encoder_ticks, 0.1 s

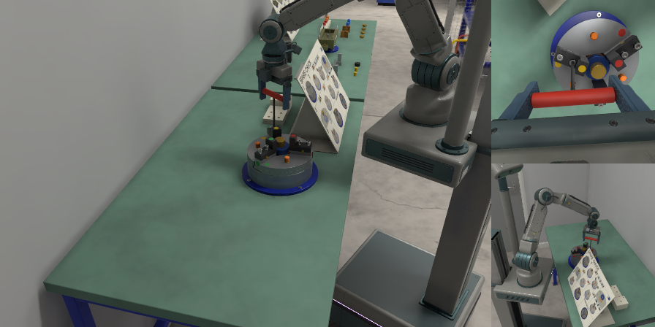R joints -80 33 -48 101 28 59 121, 414 353 1076, 0 0 -100, -99 17 0, 95. Torso joints 595. Base. Camera -357 1366 1679, 56 -62 -55, -76 -65 -4
1136,2421,1500,3196,2370,2722,3429,95,595,0,0,2048

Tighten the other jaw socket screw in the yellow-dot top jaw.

1131,2416,1490,3190,2365,2735,3397,85,596,0,0,2048
